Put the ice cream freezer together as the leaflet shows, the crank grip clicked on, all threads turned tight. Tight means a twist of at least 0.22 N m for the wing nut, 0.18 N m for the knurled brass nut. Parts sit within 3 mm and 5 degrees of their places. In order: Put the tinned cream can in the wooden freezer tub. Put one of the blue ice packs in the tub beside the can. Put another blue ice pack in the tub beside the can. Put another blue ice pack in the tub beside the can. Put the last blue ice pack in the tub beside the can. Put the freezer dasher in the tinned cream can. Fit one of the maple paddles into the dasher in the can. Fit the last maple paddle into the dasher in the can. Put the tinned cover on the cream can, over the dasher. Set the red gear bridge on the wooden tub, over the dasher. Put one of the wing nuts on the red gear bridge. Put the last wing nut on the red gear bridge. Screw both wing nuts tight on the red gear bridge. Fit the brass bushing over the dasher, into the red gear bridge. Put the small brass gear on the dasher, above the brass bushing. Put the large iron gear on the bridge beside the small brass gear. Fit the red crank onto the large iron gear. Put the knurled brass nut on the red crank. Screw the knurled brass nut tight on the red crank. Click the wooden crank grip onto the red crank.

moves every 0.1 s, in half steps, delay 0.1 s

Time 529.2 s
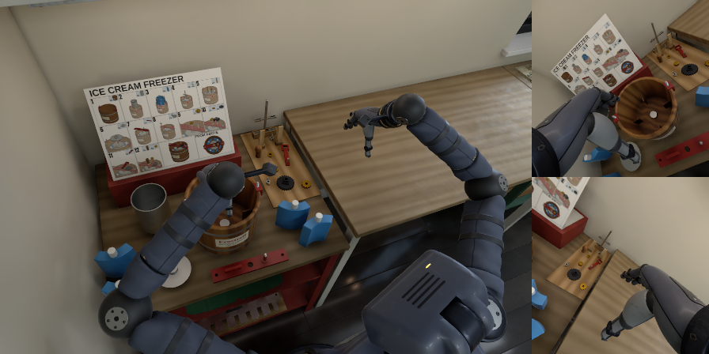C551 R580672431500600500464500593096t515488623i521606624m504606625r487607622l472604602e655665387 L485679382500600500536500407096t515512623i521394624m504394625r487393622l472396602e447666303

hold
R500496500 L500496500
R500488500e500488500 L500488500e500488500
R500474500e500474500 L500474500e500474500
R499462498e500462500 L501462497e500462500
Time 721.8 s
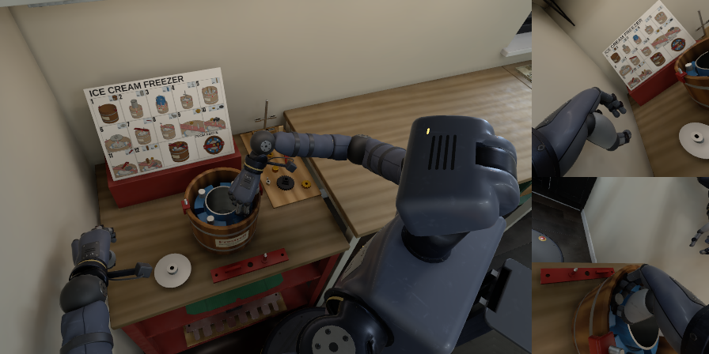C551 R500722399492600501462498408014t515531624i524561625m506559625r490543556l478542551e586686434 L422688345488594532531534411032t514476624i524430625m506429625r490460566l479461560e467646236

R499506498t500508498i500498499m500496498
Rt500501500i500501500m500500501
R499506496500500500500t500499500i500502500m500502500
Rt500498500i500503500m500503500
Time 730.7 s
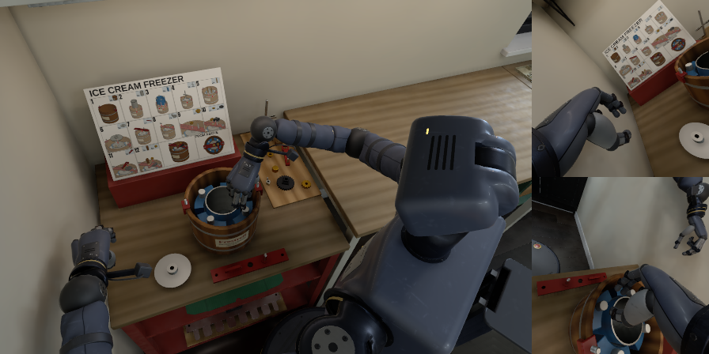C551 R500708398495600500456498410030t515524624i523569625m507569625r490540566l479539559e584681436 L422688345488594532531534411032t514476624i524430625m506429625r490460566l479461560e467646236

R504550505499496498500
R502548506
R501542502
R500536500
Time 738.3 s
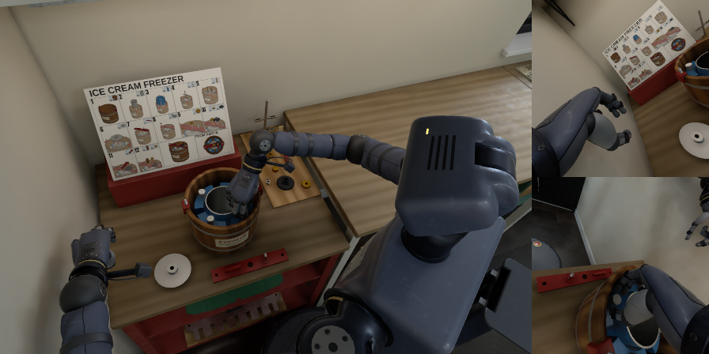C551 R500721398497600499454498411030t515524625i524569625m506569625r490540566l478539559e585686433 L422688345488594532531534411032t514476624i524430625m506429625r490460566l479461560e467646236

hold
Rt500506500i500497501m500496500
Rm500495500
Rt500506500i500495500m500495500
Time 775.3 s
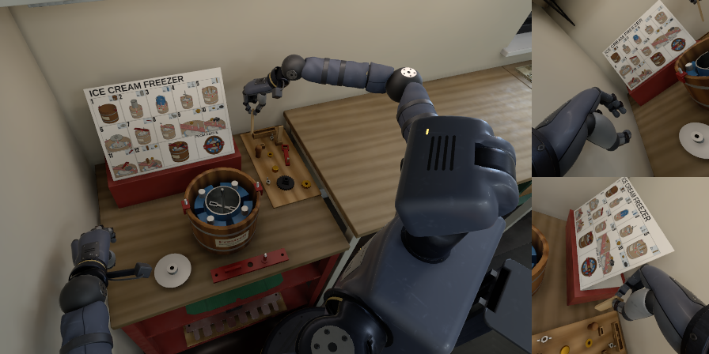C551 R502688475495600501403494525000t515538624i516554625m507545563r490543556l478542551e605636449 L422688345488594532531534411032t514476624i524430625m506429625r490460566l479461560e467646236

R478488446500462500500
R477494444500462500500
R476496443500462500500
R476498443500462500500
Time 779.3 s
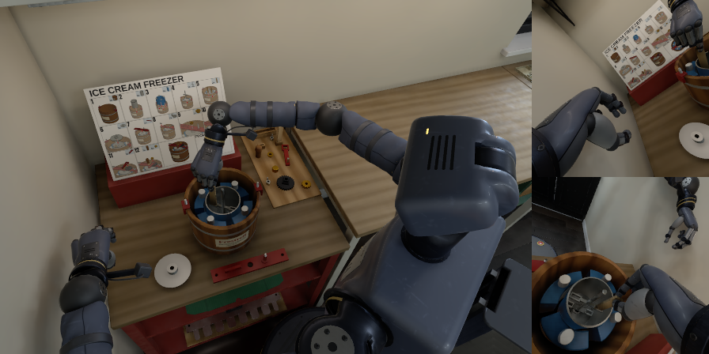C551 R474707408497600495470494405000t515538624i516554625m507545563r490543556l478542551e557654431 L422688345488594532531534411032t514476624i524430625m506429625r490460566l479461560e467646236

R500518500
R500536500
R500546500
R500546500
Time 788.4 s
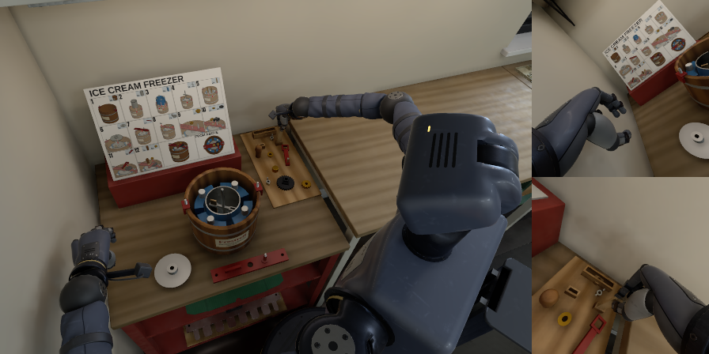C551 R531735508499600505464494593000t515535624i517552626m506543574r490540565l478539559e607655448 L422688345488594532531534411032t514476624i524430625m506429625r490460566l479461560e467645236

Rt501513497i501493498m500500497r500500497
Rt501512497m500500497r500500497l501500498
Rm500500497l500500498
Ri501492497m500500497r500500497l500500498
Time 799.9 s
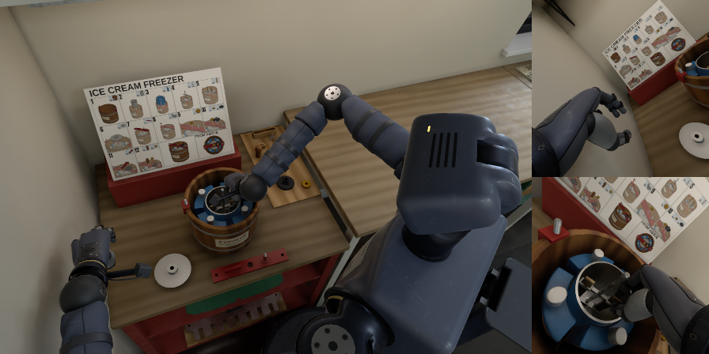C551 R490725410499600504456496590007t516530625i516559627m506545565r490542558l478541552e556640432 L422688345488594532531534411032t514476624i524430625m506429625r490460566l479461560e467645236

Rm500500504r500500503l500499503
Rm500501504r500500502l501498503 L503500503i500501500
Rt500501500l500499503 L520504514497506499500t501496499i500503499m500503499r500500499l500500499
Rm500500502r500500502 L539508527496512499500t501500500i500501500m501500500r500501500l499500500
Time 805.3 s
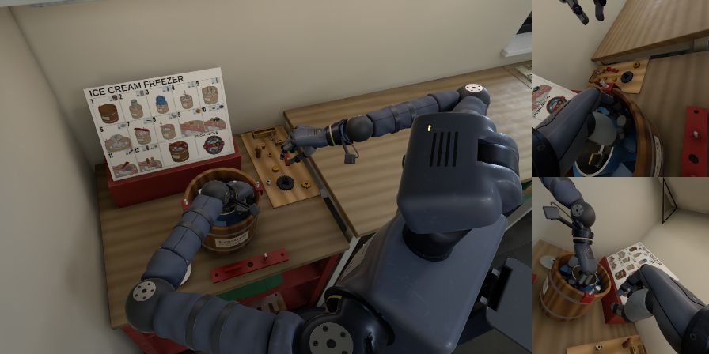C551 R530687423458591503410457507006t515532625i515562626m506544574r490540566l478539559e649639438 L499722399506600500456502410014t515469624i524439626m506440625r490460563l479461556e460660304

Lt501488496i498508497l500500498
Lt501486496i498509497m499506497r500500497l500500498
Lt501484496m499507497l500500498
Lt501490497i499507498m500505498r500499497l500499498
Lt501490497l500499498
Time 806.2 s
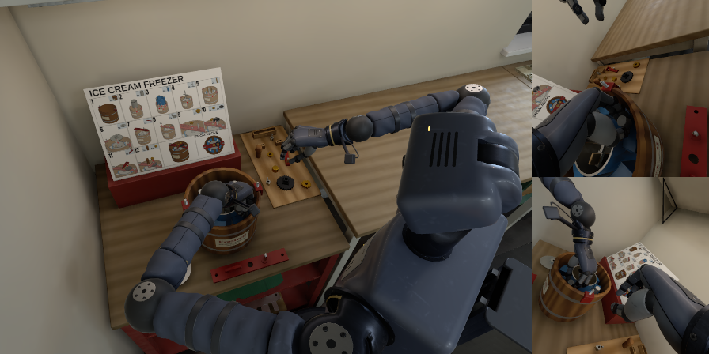C551 R530687422458591503410457507006t515532625i515562626m506544574r490540566l478539559e649639438 L499722399506600499456502410014t515469624i524439626m506440625r490459557l478459551e460660304

Lr500498499
Lt501489497m500504498
hold
L500498500
L502492499
L506486498
L503482495501500502500t502488497i499508497m499505498
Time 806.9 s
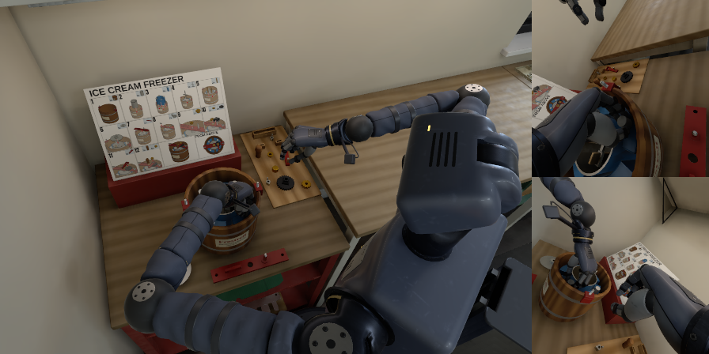C551 R530687423458591503410458507006t515532625i515562626m506544574r490540566l478539559e649639438 L499721399506600499456502410014t515469624i524439626m507440625r490457556l478458551e460660304

L502484493503498503500t502487496
L500492494t502485496i498509497m500506498
L501502496501498502500t502484495i498509497
L501508497
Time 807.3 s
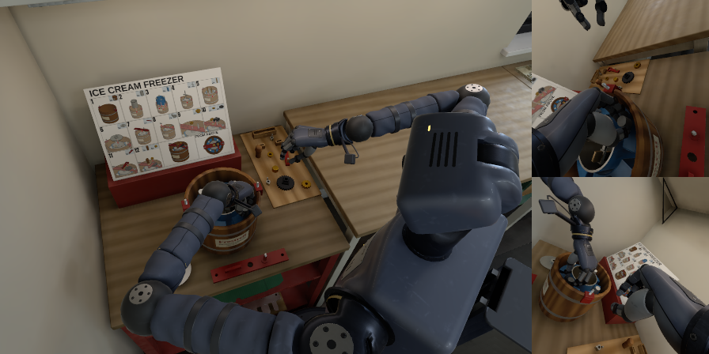C551 R530687422458591503410457507006t515532625i515562626m506544574r490540566l478539559e649639438 L499720398504600501457502410014t515469624i524439626m506441625r490457556l478458551e459659303

R500500500 L502510499i498510497
L500508500
L500506500
L499504498
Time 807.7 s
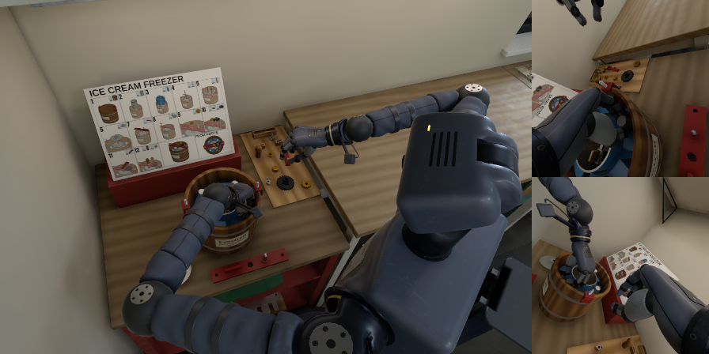C551 R530687423458591503410457507006t515532625i515562626m506544574r490540566l478539559e649639438 L499722398504600501457502410014t515469624i524439626m507441625r490457556l478458551e459660303

hold
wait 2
L500504500t501492498i499505499m500503499
Lt499500500i500500501m500500501
Lt500501500i500498500m500498500
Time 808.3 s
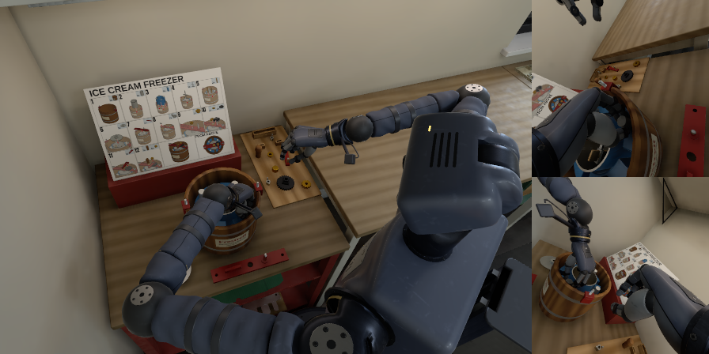C551 R530687422458591503410457507006t515532625i515562626m506544574r490540566l478539559e649639438 L499722398504600501457502410014t515469624i524439626m507441625r490457556l478458551e459660303

Lt500502500i500497500m500497500
Lt500503499i500496499m500496499
Lt500506500i500492499m500491500r500501502l500501501
Lt500506500r500504504l501503503
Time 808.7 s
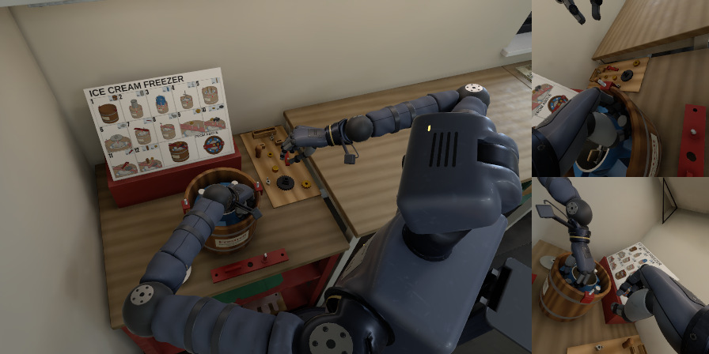C551 R530687422458591503410458507006t515532625i515562626m506544574r490540566l478539559e649639438 L499723398504600500457502410020t515472624i524436626m507438625r490457556l478458551e460660303

Lt500502500i499496499r500501505l500501504
Li499499500r500501503l500501503
Lr500499505l501501506
hold
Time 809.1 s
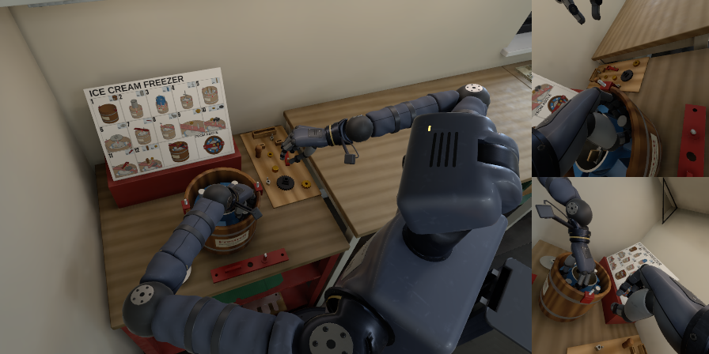C551 R530687422458591503410457507006t515532625i515562626m506544574r490540566l478539559e649639438 L499723398504600500457502410031t515477624i524430625m507430625r490459560l478460554e460660303

Li500501500
Lr500500502
hold
L500490500r500501501
L500474500r500501501e496482499
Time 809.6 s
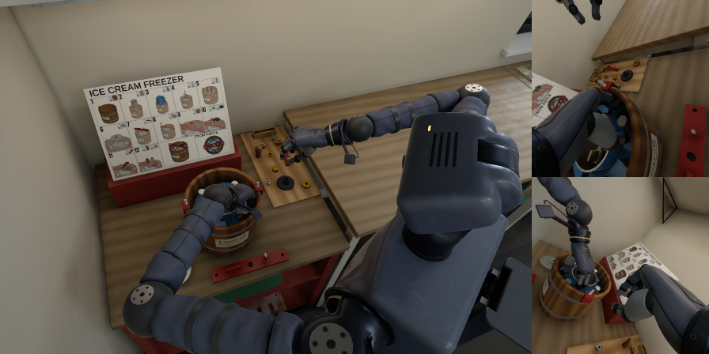C551 R530687422458591503410457507006t515532625i515562626m506544574r490540566l478539559e649639438 L499723398504600500457502410030t515476624i523431625m507430625r490459565l479461559e460660303

L500456500e493472498
L500446500e493470498
L500446500e493470498
L500454500
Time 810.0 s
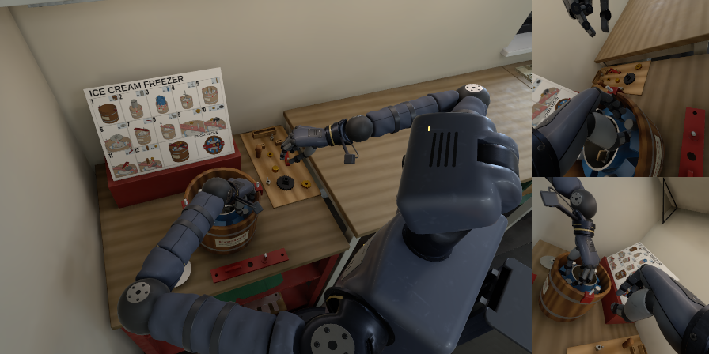C551 R530687422458591503410458507006t515532625i515562626m506544574r490540566l478539559e649639438 L499714398504600501457502410030t515476624i523431625m507430625r490460566l479461559e458655303

L500470500
hold
L500498500
hold
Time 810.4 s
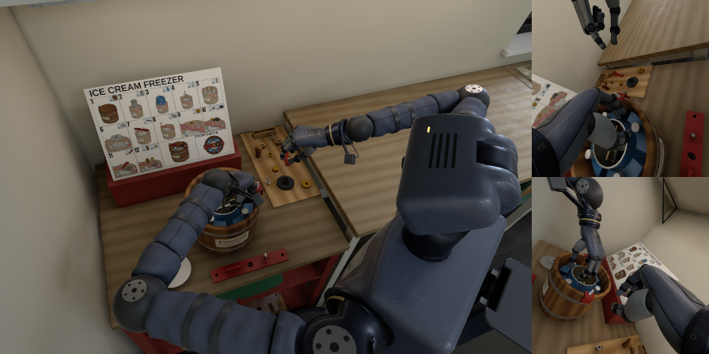C551 R530687422458591503410457507006t515532625i515562626m506544574r490540566l478539559e649639438 L499708398504600500457502410030t515476624i523431625m507430625r490460566l479461559e458652302

hold
L501520497
L503540495499498498500
L501550496499498496500
L499548496
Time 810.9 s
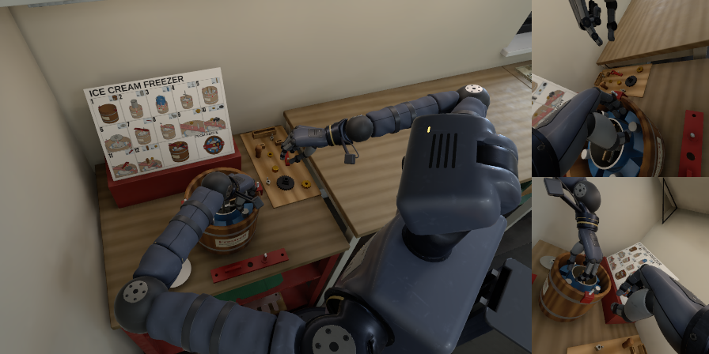C551 R530687422458591503410457507006t515532625i515562626m506544574r490540566l478539559e649640438 L500712397505600500457502410030t515476624i523431625m507430625r490460566l479461559e458654302

L501544497
L502536499
L500520500
hold
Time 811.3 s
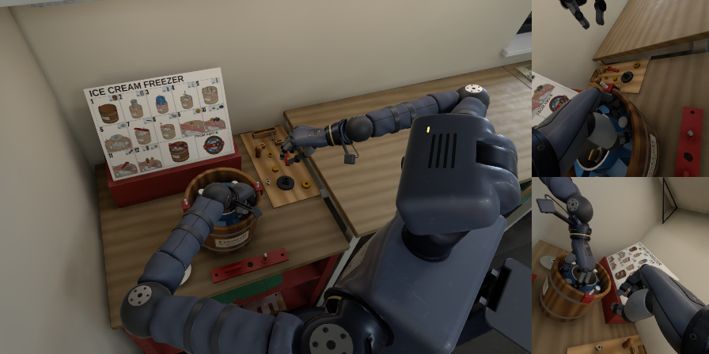C551 R530687422458591503410457507006t515532625i515562626m506544574r490540566l478539559e649639438 L500722397506600500458502409030t515476624i523431625m507430625r490460566l479461559e459660302

hold
Lt500497500i500504500m500504500
Lt500496500i500505500m500505500
L500500500i500505500m500505500
Lt500497501i500505500m500505500
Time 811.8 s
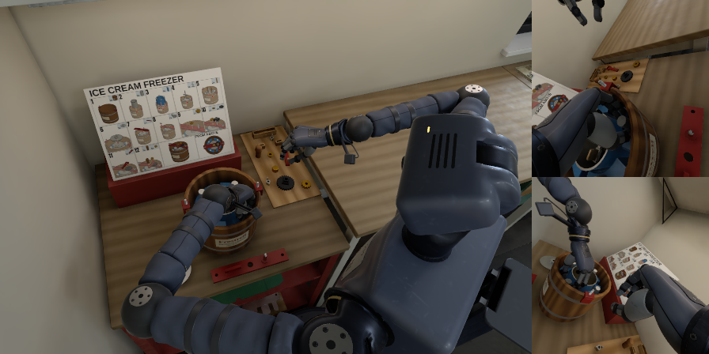C551 R530687422458591503410457507006t515532625i515562626m506544574r490540566l478539559e649639438 L500722397506600500458502409025t515474624i523434625m507433625r490460566l479461559e459660302

Lt500497501i500505500m500505500
Lt500496500i500505500m500505500
Lt500495500i500500499m500503500
Lt500496499i500502499m500502499
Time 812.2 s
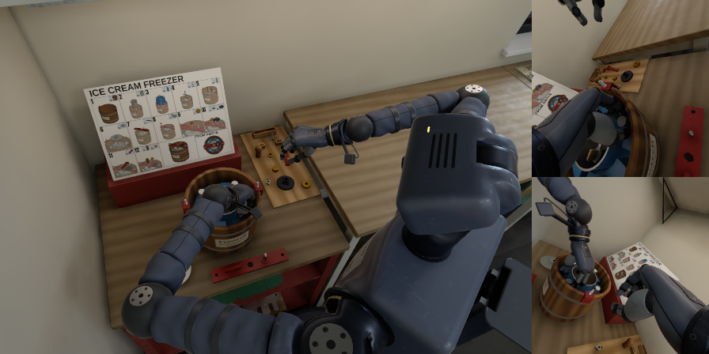C551 R530687423458591503410457507006t515532625i515562626m506544574r490540566l478539559e649639438 L500722397506600500458502409017t515471625i524438626m507439626r490460566l479461559e459660302

Lt500490497i499505498m499504497r500500498l500499499
Lt501485495i499509498m499507496r500500497l500500497
Lt501484495i498509497m499509496l501500497
Lm500508497r500500497l501500497
Li498509497r500500497l501499497
hold
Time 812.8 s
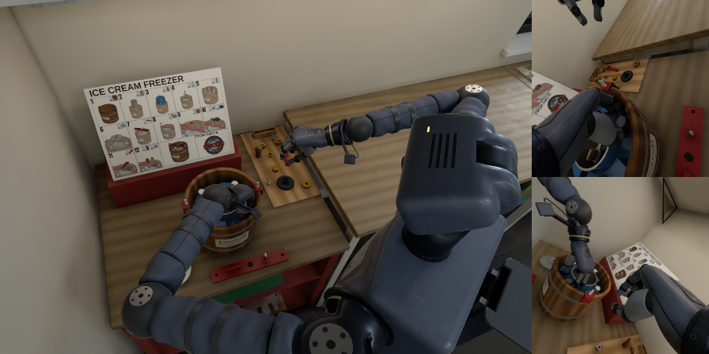C551 R530687422458591503410457507006t515532625i515562626m506544574r490540566l478539559e649639438 L500722397506600500458502409014t515468624i524439625m506440625r490460563l479461556e459660302

Lr500500497l500500498
Ll500500498
Lr500499497
hold
Ll500499499
Lr499499499
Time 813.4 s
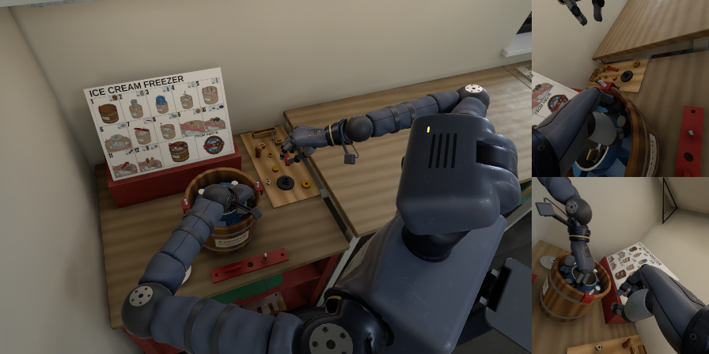C551 R530687422458591503410457507006t515532625i515562626m506544574r490540566l478539559e649639438 L500722397506600500458502409014t515469624i524439625m506440625r490459557l479459552e459660302

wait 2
L498492501t502485495r500499499l500499499
L498486501
L499482504501500502500
L501486508501500504500
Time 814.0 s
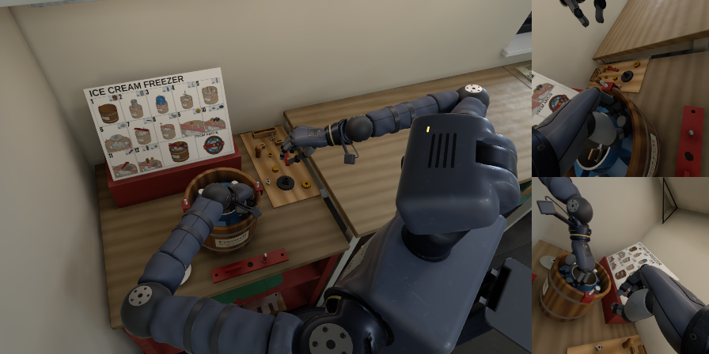C551 R530687423458591503410458507006t515532625i515562626m506544574r490540566l478539559e649640438 L499720397505600500458502409014t515469624i524439625m506440625r490458556l478458551e459659302

L503492508503500503500
L501502504
L500508500e501498504
L500508500
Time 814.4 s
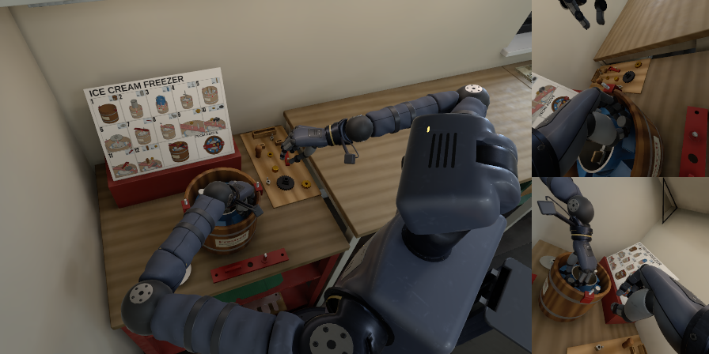C551 R530687423458591503410457507006t515532625i515562626m506544574r490540566l478539559e649639438 L499721398504600501458503409014t515469624i524439625m506440625r490458556l478458551e459659303

L502506499
L502506499
hold
hold
L502504499t501488497i499506498m500505498
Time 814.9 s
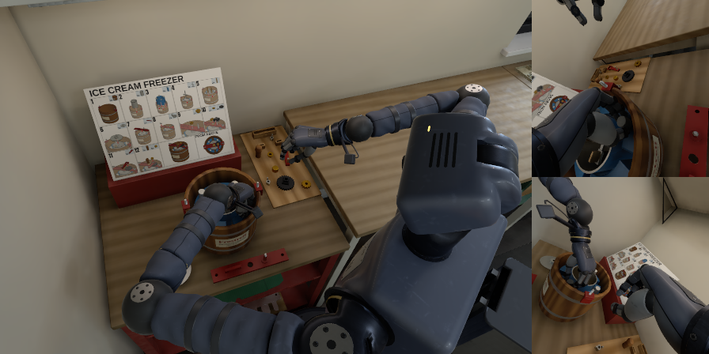C551 R530687422458591503410457507006t515532625i515562626m506544574r490540566l478539559e649639438 L499722398504600501458503409014t515469624i523439625m506440625r490458556l478458551e459659303

Lt500496499i500502499m500502499
Lt500501500i500499500m500499500
Lt500502500i500498500m500498500
Lt500503500i500496500m500496500
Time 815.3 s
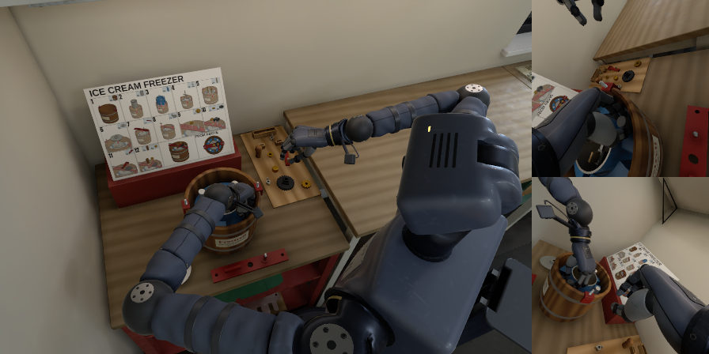C551 R530687422458591503410457507006t515532625i515562626m506544574r490540566l478539559e649639438 L500722399504600501458503409017t515471624i524438625m506439625r490458556l478458551e459659303

Lt500504500i500495500m500496500
Lt500505500i500494500m500492500r500500503l500500503
Lt500503500m500494500r500501504l500501503
Lm500497500r500502507l501502506
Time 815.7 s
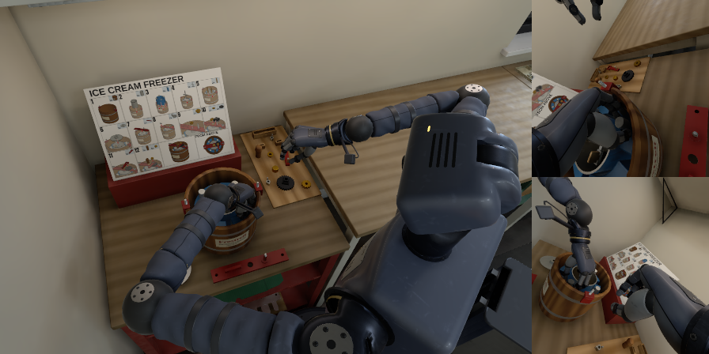C551 R530687422458591503410458507006t515532625i515562626m506544574r490540566l478539559e649639438 L500723398504600501458503409028t515475624i524433625m506432625r490458558l478459552e459659303

Ll500501503
Lr500501505l500500503
Lr500500502l500500502
Lr500500502
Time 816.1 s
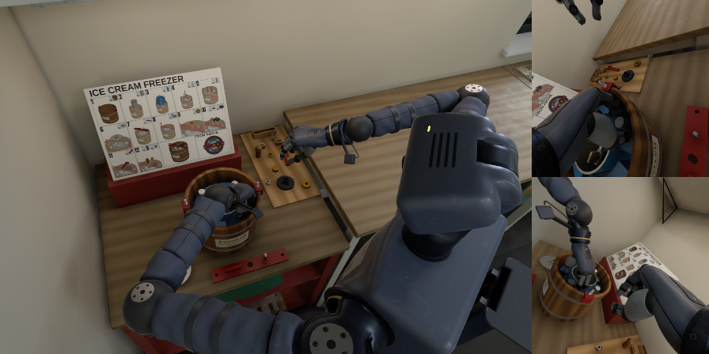C551 R530687422458591503410457507006t515532625i515562626m506544574r490540566l478539559e649639438 L500723398504600501458503409030t515476624i524431625m506431625r490460565l478460557e459659303

hold
L500496500l500500501
L500482500
L500464500
L499450498l501501501
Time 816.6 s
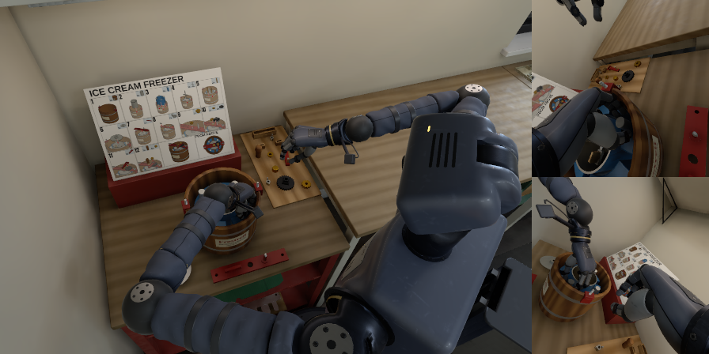C551 R530687422458591503410457507006t515532625i515562626m506544574r490540566l478539559e649639438 L500721398504600501458503409030t515476624i524431625m506431625r490460566l478460559e459659303

L499444498
L500450500
L500462500
L498480501
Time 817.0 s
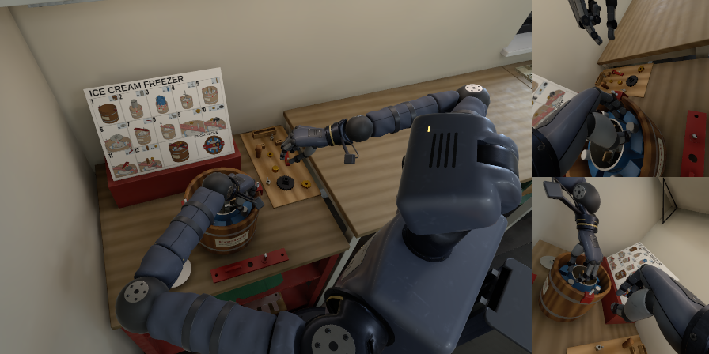C551 R530687422458591503410457507006t515532625i515562626m506544574r490540566l478539559e649639438 L500710398504600501458503409030t515476624i524431625m506431625r490460566l479461560e458654303

L500492500
hold
L500500500
L500504500500502500500t500501500i500498500m500498500
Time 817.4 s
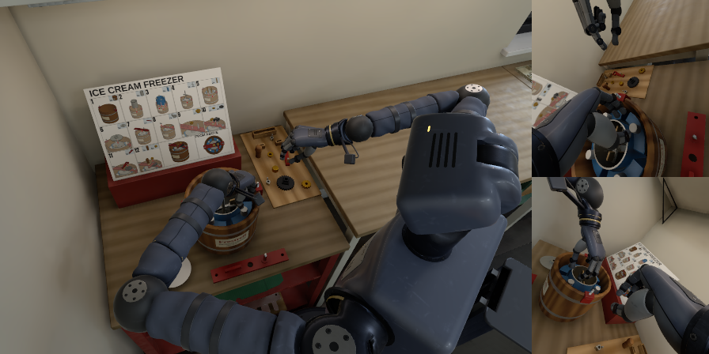C551 R530687422458591503410458507006t515532625i515562626m506544574r490540566l478539559e649639438 L500707398504600501458503409030t515476624i524431625m506431625r490460566l479461560e458652303

L498522501497504499500e502504506
L496540501497506499500
L494548502499506498500
L498548501499504498500
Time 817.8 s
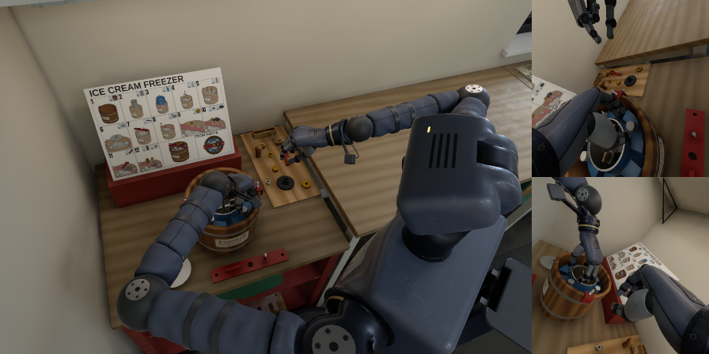C551 R530687423458591503410457507006t515532625i515562626m506544574r490540566l478539559e649639438 L499714399505600500454502411032t515477624i524429625m506429625r490460566l479461560e459656304

L498542501
L500536500
L499522498
hold
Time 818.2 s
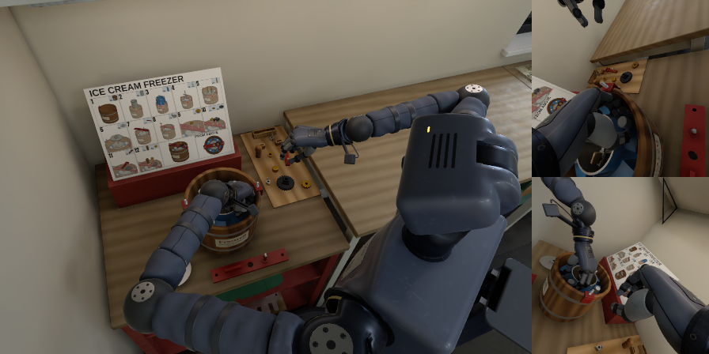C551 R530687422458591503410457507006t515532625i515562626m506544574r490540566l478539559e649639438 L499722399505600499454502411032t515477624i524429625m506429625r490460566l479461560e460660304

hold
Lt500495500i500503500m500504500
Li500504500
L500500500t500495500i500504500m500505500
Lt500495500i500504500m500505500
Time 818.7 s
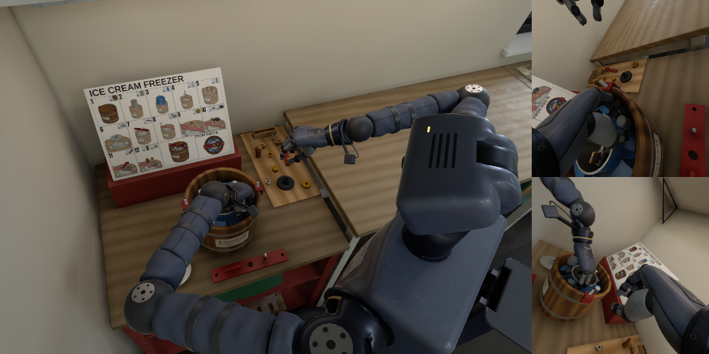C551 R530687422458591503410457507006t515532625i515562626m506544574r490540566l478539559e649639438 L499722399505600500454502411025t515473624i524432625m506432625r490460566l479461560e460660304

Lt500496500i500504500m500505500
Lt500496500i500504500m500505500
Lt500501500i500504500m500505500
Lt500501500i500504500m500499500
Lt501495499i500501500m500502499
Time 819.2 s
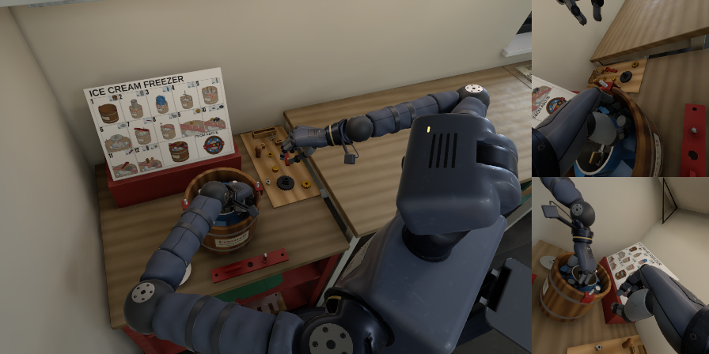C551 R530687422458591503410457507006t515532625i515562626m506544574r490540566l478539559e649639438 L499722399505600500454502411017t515470625i524437625m506438626r490460566l479461560e460660304

Lt501488497i499502499m500504498r500500498l500500498
Lt501486496i499503498m500505498r500500497
Ll501500497
Lt501489497i499505499m499506498r500500497
Lr500500497l501499497
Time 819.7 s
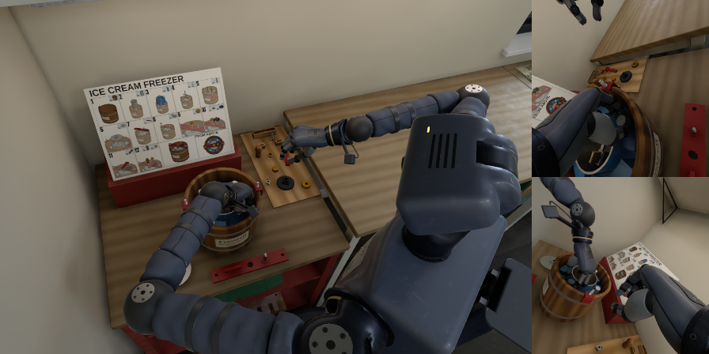C551 R530687422458591503410458507006t515532625i515562626m506544574r490540566l478539559e649639438 L499722398505600499454502411015t515468624i524437625m507438625r490460563l479461557e460660304

Lr500500497
hold
Lr500500497l500500498
hold
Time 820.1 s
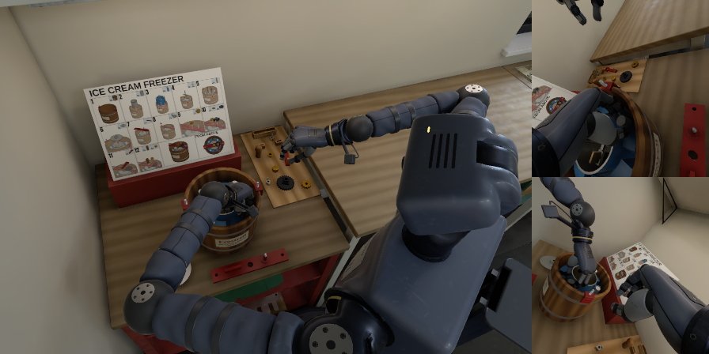C551 R530687422458591503410457507006t515532625i515562626m506544574r490540566l478539559e649639438 L499722398505600500454502411014t515468624i523438625m506439625r490460560l479460555e460660304

hold
Lt501487496i499505498r500499498l500499498
Lt501486496i499506498m500506498
Lt501484495i499507498
Lr499499499l500499499
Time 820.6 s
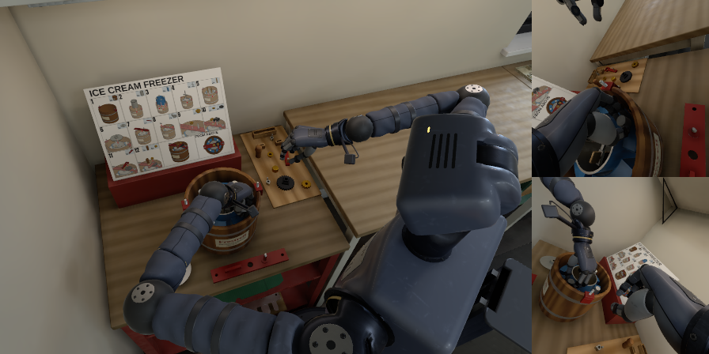C551 R530687422458591503410457507006t515532625i515562626m506544574r490540566l478539559e649639438 L499722398505600500454502411014t515468624i523438625m506439625r490459557l479459551e460660304

Lm500506497
Lr499498499
L503500501
L504490499
L504478499
L504468499
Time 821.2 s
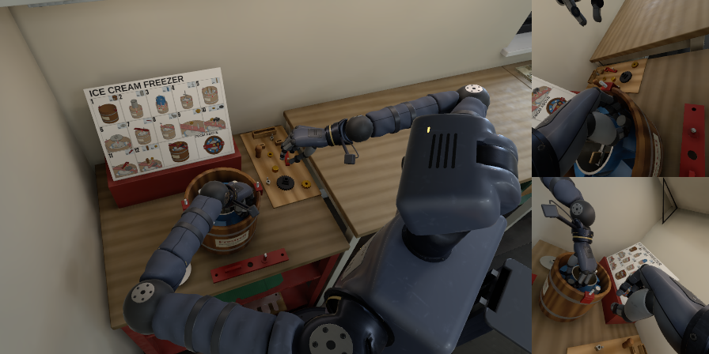C551 R530687422458591503410458507006t515532625i515562626m506544574r490540566l478539559e649639438 L499722398505600499454502411014t515468624i523438625m506439625r490458556l478458551e460660304

L505462496
L503446497e493466498
L502432499
L500424500501498502500
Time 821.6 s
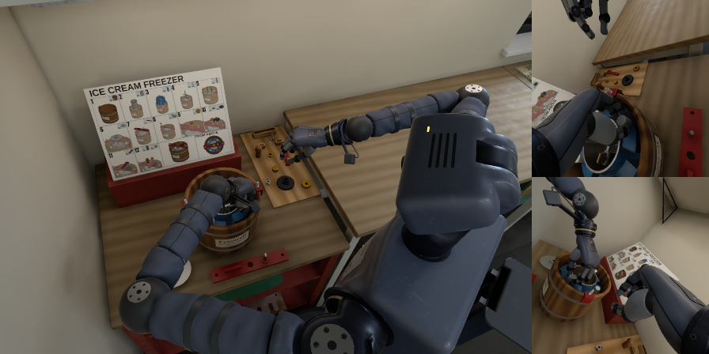C551 R530687422458591503410457507006t515532625i515562626m506544574r490540566l478539559e649639438 L500714398505600500454502411014t515467624i524438625m506439625r490457556l478458551e458655303

L502422499
L501418497501498502500
L501418497501498502500
L502418499e497456499
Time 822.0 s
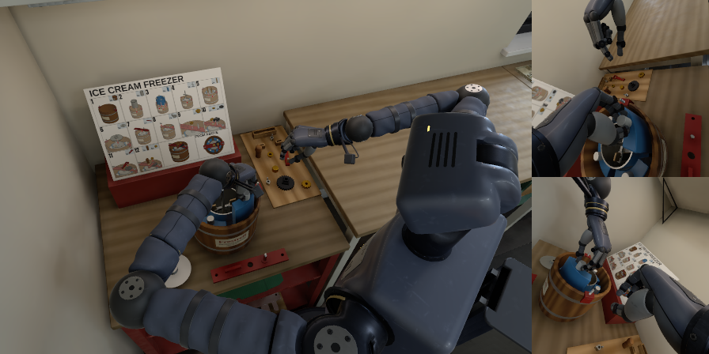C551 R530687423458591503410458507006t515532625i515562626m506544574r490540566l478539559e649639438 L500695398504600500455502411014t515467624i524438625m506439625r490457556l478458551e457645303

L500420500500498500500e500454500
L502432499500498500500t500485495i499508497e500462500
L502448499501498502500e500474500
L502472499e501486502
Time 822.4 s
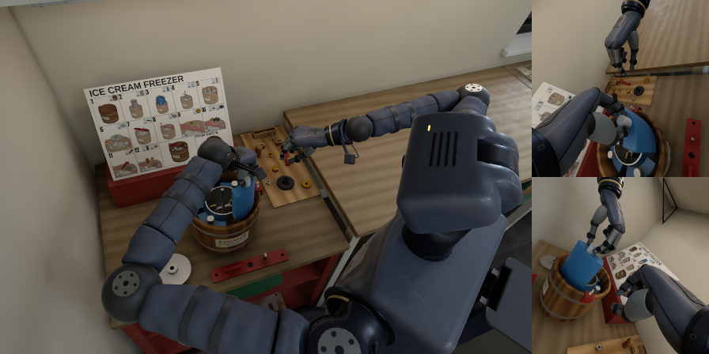C551 R530687423458591503410458507006t515532625i515562626m506544574r490540566l478539559e649639438 L500681398504600500456502410014t515467624i524438625m506439625r490457556l478458551e457638303

L500490500e500494500
Le500500500
hold
L500500500
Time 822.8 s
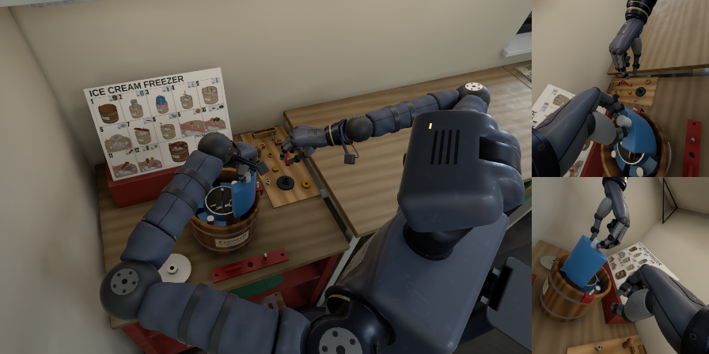C551 R530687422458591503410458507006t515532625i515562626m506544574r490540566l478539559e649638439 L500678398503600501457502410014t514467624i524438625m506439625r490457556l478458551e457637303

L501510497501496502500
L501524496503492503500
L501534496503494503500
L499542498503496501500
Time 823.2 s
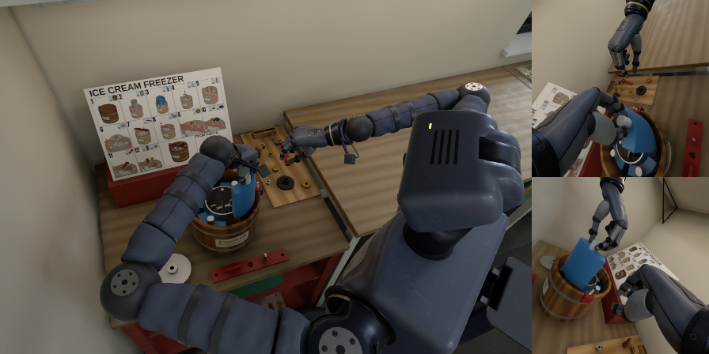C551 R530687423458591503410457507006t515532625i515562626m506544574r490540566l478539559e649638439 L500681398502600502459502409014t514467624i524438625m506439625r490457556l478458551e457638302

L500554500
L500564500
L500570500e503534503
L500572500e503530501
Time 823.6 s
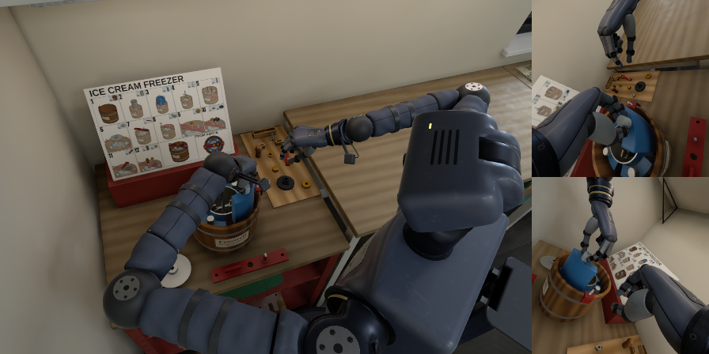C551 R530687423458591503410458507006t515532625i515562626m506544574r490540566l478539559e649638439 L500693398501600502461503408014t514467624i524438625m506439625r490457556l478458551e457644301

L499574498
L497574499
L498568501
L500558500
